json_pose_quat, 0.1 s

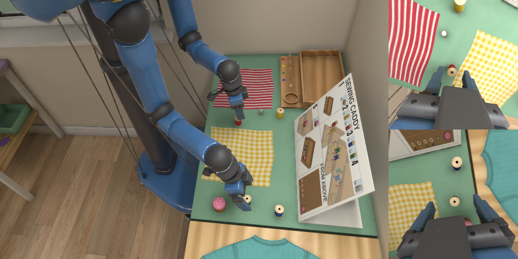R 390 -416 81, 34 0 -94, 0 -100 0, 94. L 338 -69 81, 14 3 -99, 20 -98 0, 48. Base. Camera 433 -854 1026, -22 57 -79, 97 17 -15
{"right": {"position": [0.390, -0.416, 0.081], "rotation": [0.000, 0.985, 0.002, 0.171], "gripper": 0.094}, "left": {"position": [0.338, -0.069, 0.081], "rotation": [0.005, -0.992, -0.099, -0.073], "gripper": 0.048}, "base": [0.000, 0.000, 0.000]}

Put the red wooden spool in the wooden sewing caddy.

{"right": {"position": [0.389, -0.418, 0.080], "rotation": [-0.002, 0.985, 0.001, 0.173]}, "left": {"position": [0.337, -0.071, 0.081], "rotation": [0.007, -0.992, -0.099, -0.074]}, "base": [-0.001, -0.001, -0.001]}
